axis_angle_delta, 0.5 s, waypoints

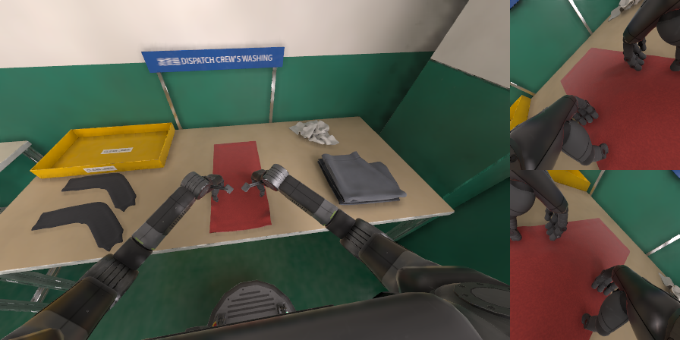R 516 -90 17, 0 0 -100, 97 25 0, 50, tips 15 14 124, 21 79 125, 4 80 125, -12 80 122, -27 82 110. L 519 90 17, 0 0 -100, -96 27 0, 49, tips 15 -15 124, 21 -79 126, 4 -79 125, -13 -80 122, -28 -82 109. Base. Head -8 48. Camera 72 -11 653, 66 -9 -75, -14 -99 0

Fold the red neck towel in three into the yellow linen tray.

right position: 0.0 0.0 0.0; rotation: -0.11 0.95 -0.29 0.1; gripper: 5.0; thumb: 0.0 0.0 0.1; index: 0.0 0.1 0.1; middle: 0.0 0.0 0.0; ring: 0.0 0.0 0.0; little: 0.0 0.0 0.0
left position: 0.0 0.0 -0.1; rotation: 0.11 0.99 0.04 0.1; gripper: 5.0; thumb: 0.0 0.0 0.0; index: 0.1 -0.1 0.0; middle: 0.0 0.0 0.0; ring: 0.0 0.0 0.0; little: 0.0 0.0 0.0
